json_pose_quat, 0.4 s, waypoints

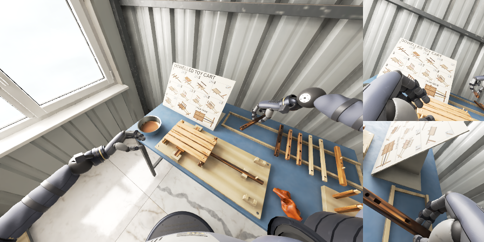R 523 -456 128, 0 0 -100, 92 38 0, 14, tips 15 32 124, 24 60 125, 6 60 125, -10 41 57, -22 41 51. L 441 130 134, -7 -95 -32, -90 19 -38, 20, tips 15 -29 124, 21 -64 126, 4 -64 125, -12 -65 122, -28 -67 110. Base. Camera 130 -9 579, 68 -8 -73, -11 -99 0
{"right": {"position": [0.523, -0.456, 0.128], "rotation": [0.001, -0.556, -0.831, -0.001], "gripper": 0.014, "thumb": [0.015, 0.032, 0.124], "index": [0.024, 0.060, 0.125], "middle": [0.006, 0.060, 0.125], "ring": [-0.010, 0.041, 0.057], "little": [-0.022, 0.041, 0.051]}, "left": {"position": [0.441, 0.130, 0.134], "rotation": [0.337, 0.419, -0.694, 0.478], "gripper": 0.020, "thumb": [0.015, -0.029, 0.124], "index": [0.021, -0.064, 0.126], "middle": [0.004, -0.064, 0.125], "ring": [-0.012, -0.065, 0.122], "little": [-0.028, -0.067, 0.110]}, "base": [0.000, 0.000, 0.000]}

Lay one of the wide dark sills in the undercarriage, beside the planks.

{"right": {"position": [0.535, -0.377, 0.139], "rotation": [0.000, -0.673, -0.739, 0.000], "gripper": 0.000, "thumb": [0.016, 0.043, 0.120], "index": [0.023, 0.054, 0.123], "middle": [0.006, 0.055, 0.123], "ring": [-0.011, 0.042, 0.056], "little": [-0.021, 0.042, 0.051]}, "left": {"position": [0.441, 0.131, 0.134], "thumb": [0.015, -0.029, 0.125], "middle": [0.004, -0.064, 0.126]}}
